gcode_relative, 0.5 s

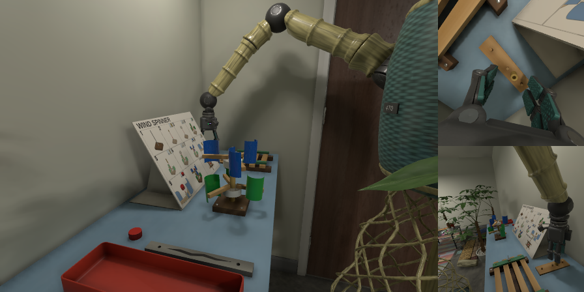R 796 -418 85, 1 0 -100, 92 40 1, 62. Base. Camera 565 651 344, 16 -96 -23, -99 -16 0

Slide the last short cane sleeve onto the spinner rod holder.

G91 G1 X5.9 Y-0.2 Z-4.6 A-0.2 B-0.2 C-0.5 S62.1
